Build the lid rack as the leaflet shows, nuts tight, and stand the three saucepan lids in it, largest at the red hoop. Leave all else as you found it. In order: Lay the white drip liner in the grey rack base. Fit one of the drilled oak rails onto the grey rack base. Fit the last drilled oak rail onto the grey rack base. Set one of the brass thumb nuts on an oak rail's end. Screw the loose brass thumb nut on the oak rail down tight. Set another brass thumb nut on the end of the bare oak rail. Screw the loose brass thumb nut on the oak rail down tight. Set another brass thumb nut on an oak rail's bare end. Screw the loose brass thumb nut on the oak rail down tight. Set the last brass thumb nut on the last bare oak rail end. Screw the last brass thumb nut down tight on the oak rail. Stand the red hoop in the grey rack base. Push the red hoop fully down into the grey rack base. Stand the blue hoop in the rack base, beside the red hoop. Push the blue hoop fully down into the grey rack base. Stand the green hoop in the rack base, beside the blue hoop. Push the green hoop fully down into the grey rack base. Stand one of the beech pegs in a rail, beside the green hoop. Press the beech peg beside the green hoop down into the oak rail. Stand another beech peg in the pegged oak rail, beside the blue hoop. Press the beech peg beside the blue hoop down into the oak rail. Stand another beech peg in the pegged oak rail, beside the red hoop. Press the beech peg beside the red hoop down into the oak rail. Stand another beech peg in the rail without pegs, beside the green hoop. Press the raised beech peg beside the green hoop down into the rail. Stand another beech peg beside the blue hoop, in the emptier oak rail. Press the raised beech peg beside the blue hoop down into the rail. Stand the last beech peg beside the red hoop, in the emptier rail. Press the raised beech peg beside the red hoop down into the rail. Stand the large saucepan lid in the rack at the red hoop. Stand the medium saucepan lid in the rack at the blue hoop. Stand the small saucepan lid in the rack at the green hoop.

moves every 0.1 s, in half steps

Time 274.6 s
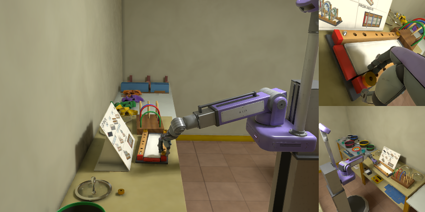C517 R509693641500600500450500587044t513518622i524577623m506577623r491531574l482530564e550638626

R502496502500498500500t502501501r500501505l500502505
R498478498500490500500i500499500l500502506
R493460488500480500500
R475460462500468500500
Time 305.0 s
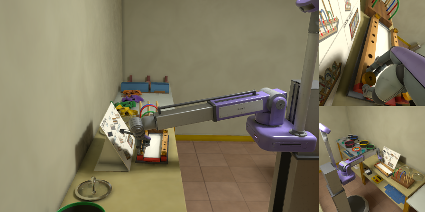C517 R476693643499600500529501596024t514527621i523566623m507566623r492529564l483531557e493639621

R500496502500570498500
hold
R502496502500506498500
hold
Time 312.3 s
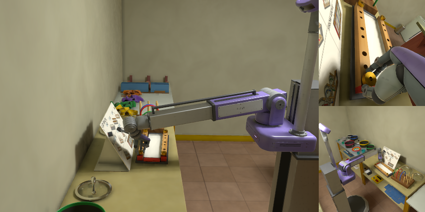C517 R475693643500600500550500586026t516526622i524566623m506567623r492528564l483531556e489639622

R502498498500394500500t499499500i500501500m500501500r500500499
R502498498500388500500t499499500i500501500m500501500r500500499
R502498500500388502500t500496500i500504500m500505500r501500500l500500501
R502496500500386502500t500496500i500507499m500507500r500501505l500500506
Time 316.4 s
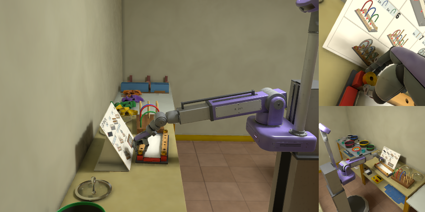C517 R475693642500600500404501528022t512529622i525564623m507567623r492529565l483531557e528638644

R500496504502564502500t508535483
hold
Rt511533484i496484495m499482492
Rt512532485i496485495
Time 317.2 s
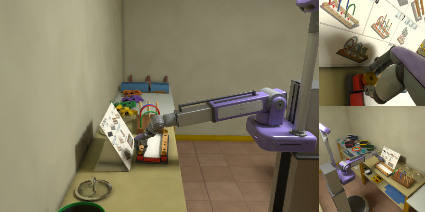C517 R476693643500600500427500568020t510529621i524565623m505565622r492528565l483531557e524639633

R500496502500540500500t513527488m501488495
Rt515527489i497486496
Rt516526489
hold
R500498500500496500500t512518494i498491498m499492497l501500500
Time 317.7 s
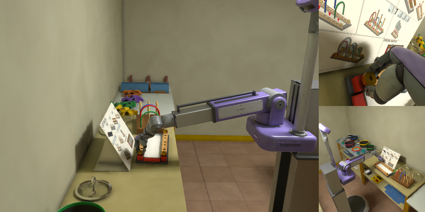C517 R476693643500600500434500575021t509529621i524564623m507565622r492528565l483531557e521639629

R500498500500482500500t503504499i500498499m500498499r500500499l501500500
R500498500500470500500t500499500i500501500m500501500r500500501l500500501
R500498500500464500500r500500501l500500501
R500498500500468500500i500501500m500501500r499500500
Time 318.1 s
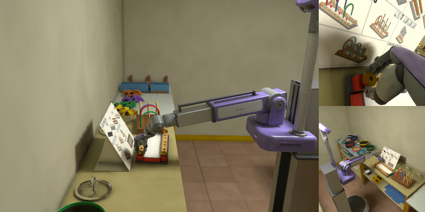C517 R475693643500600500424500565024t509527622i524566623m507566622r493528565l483531557e524639633

R502498502500482500500t500500499m500501500r500500499
Rt500497500i500503500m500504500
Rt503493500i500507500m500508500r500500503l500501504
Rt505493500i499507500m500509500r499501506l500500505
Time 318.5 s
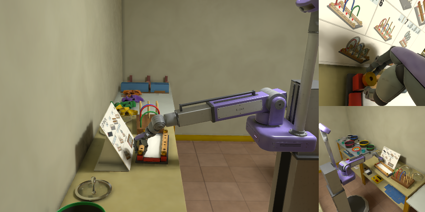C517 R475693643500600500417500556031t509524621i524569623m507571622r493528566l483531558e525639634

Rt505496500m500505500l499501510
Rt504506500i499496500m500496500r499503509l499501511
Rt502511500i500491500m500490500
Rt501512501i500489500m500489501
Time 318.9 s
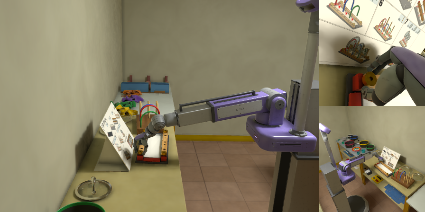C517 R475693643500600500417500556030t515525622i523569623m507571623r491531577l482532569e525639634

Rt500502500i500495500m500493500
Ri500498500m499500500
Rt502514495i499492498m499494497r500499498l501500499
Rt504530488i498484496m499486494r500499496l502500497
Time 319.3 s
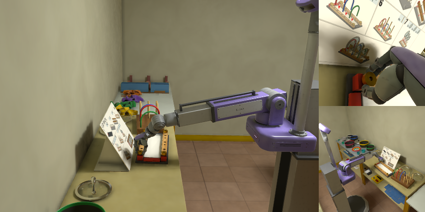C517 R475693643500600500417500556024t515527622i524565623m506566622r491531577l482532570e525639634

Rt506542478i497476492m499479490l502499496
Rt506541478r500499496l502499496
Rt506542478i495475492m500480491r500499496l502499496
R500496500500514500500t506541478m500481491r500499496l501499496
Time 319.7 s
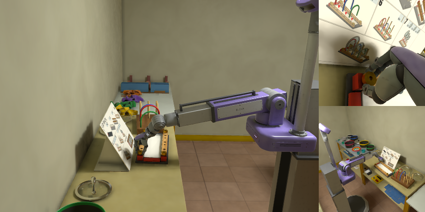C517 R476693643500600500418500557021t515528622i523565623m507564622r492530573l483530564e525639634

R500498500500548500500t506539480i495477492m499482492r500499496l501499496
R500498500500582500500t506536482i499479493m498484492r500499496l501500496
R502498504500600500500t508530487i501482495m501487494r500499496
R504498504500588500500t512525490i500486496m502488495r500499496
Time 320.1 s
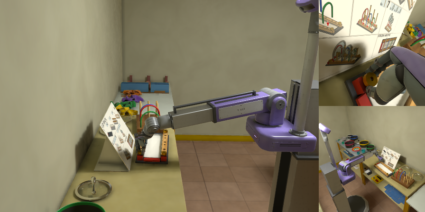C517 R475693643500600500458500591020t505529621i525562623m506566623r492529569l484530560e517639626

R504496504500554500500t515523492i498489497m501488496r500499496l500501498
Rt517521493i497491498m499488496r500500496
R504498504500504498500t518521493m498487495r500500496l500501498
Rt512522492m498485495
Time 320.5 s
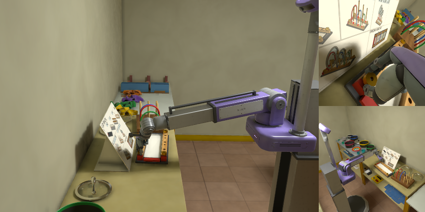C517 R475693643500600500472500596022t513528621i525562623m507567623r492529565l483531557e511639623

Rt509523491i497489497m499485494
R504498504500488500500t503510497i499496499m500494498r500501500
R504498504500472500500t499500500i500501500m500501500r500500501l500500501
R504498504500452500500t499500500
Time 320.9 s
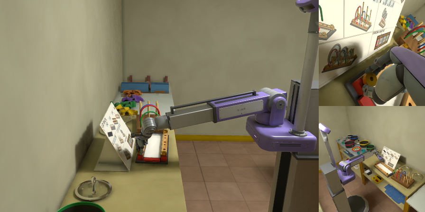C517 R475693643500600501461499592024t514527622i525564623m507568623r492529565l483531557e513639623

R504498504498438500500t498500500i500501500m500502500
R504498502498448500500t498500500
Rt498499499i500502500m500503500
Rt500496499i499507500m500506500r500500503l500500502
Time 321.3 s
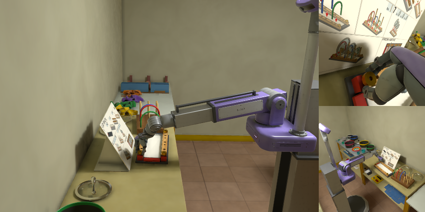C517 R475693643500600500437500578029t512525622i525566623m507570623r492528566l483531557e520639628

R500498502t501494499i499510499r499501505l500500508
Rt502496500i499507500m499504500r499501505l500500506
Rt502503501i499496500m499496500r499503509l500502511
Rt502508501i499489501m499492500r500502507
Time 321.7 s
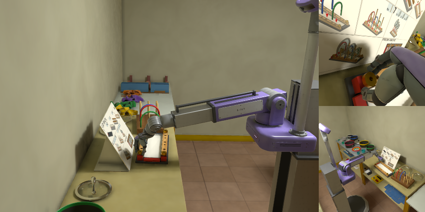C517 R475693643500600500437500578035t514522622i524571623m506573623r491531575l482532567e520639629

Rt501511501i500489500m500489500
Rt501505500i500495500m500494500
Rt501502499m500497499l500500501
Rt502517494i498489498m500492496r500499497l500500499
Rt504532486i497482495m499484493r500499496l501499496
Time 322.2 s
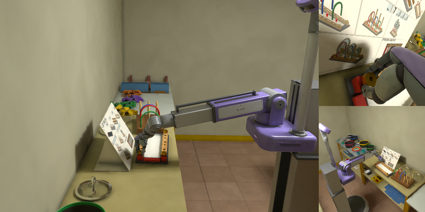C517 R475693643500600500437500578024t515526622i524564623m506565623r492531578l482532569e520639629

Rt506542478i496477492m499480490r500499496
Ri496477492r500499496l502499496
Ri497476492m499480490r500499496l501499496
R502498502500506500500t503534484i499480494m499483493r500499496
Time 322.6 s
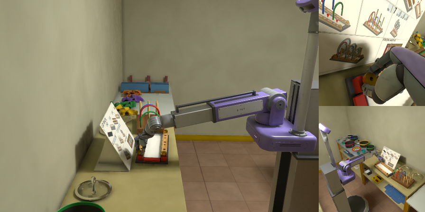C517 R475693643500600500437500578021t516528622i523564623m506565622r492530573l483531564e520639629

R502498502500538500500t502527489i499484496m499487495r500499496l501499496
R502498502500574500500t502528488m499486494r500499496l501500496
R502498504500596500500t503525490i497486496m499487495r500499496l501500496
R504498504500596500500t506519494i498490498m499489496r500499496
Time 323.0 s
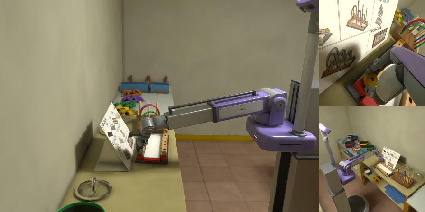C517 R474693643499600500481500598021t508528621i524561623m507567623r492529569l484531559e511639623

R508498503500564498500t510518494i498492498m499489496r500499496l500500498
R510498503500528498500t513518495i498494499r500500496
R510498503500508498500
Rt514518494m500486495
Rt515519494i497493498r500501497
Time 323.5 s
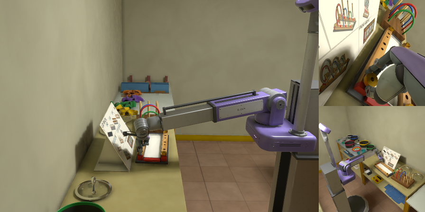C517 R475693643500600501501499600021t508528621i525561623m506567623r492528566l484531557e503639620

Rt508510498i498496499m500493498r500500499
Rt499500500i500499500m499500500r500500501
Rt499500500i499499500m499501500r500500501
Rt498500499m500503500
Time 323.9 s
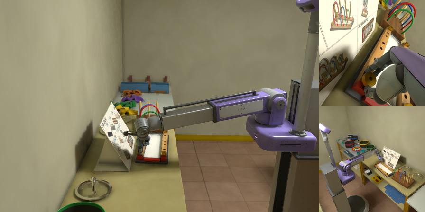C517 R476693643500600500501500600024t509527622i526564623m506567623r492528566l484531557e503639621

Rt499500499i499498500
Rt499499500i500499500m500502500
Rt500496500i500503500m500505500
Rt503492500i500510500m500508500r499501504l499500506
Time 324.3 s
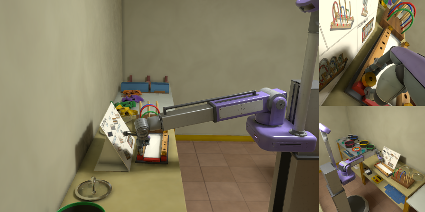C517 R476693643500600500502500600030t508524621i526566623m506572623r492528566l484530557e503639621

Rt505492500i499516499m500509500r499501506l500499507
Rt506496500i498511499m500505499l499501509
Ri498504499m500502500r500501503l500501505
Ri499499500r500501503l500501504
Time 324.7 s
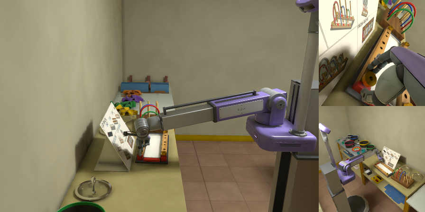C517 R476693643500600500501500600045t514518621i524578623m506578623r492530574l482531565e503639621

R502486506500496500500i500498500m500499500r500501503
R503464512500488500500m500498500r500501503l500501502
R505448538500486500500r500501503l500501502
R510448577t501500501l500501502
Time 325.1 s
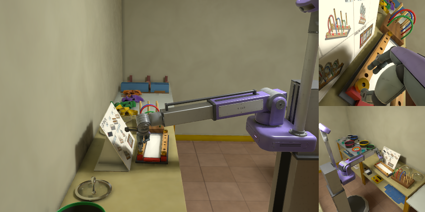C517 R476686647500600500495500600043t514518621i524576623m506576623r492531577l482532568e505634623

R514454611l500501503
R515454627
R516454631500498500500
R516454631
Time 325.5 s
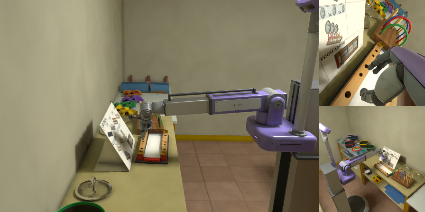C517 R478678672501600500494500600043t515518622i524576623m506576623r492531579l482532570e508626644

R516456631
R516456631
R516454629
R518454631
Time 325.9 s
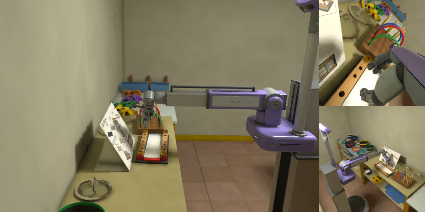C517 R481669698501600500493500600043t515518622i524576623m506576623r492531579l482532570e511619666

R516454629
R516454631
R516456629
R516454631500498502500
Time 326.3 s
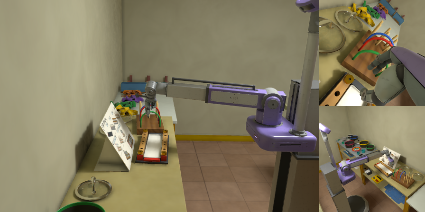C517 R484660724501600499493501600043t515518622i524576623m506576623r492531579l482532570e514612688

R516454631
R516454631
R515456627502500500500
R515456627
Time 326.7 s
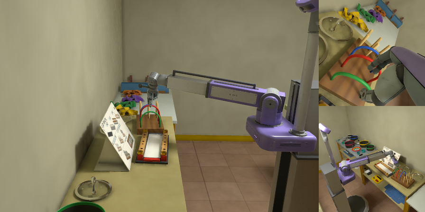C517 R487652750500600499492501600043t515518622i524576623m506576623r492531579l482532570e516604711

R514460611
R512470585
R508480554
hold
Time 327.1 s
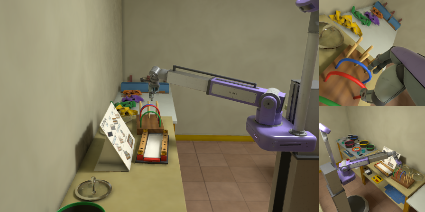C517 R488646765500600499492501600043t515518622i524576623m506576623r492531579l482532570e517599726

R502496504
R502498498
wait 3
R502498498
hold
R502498498
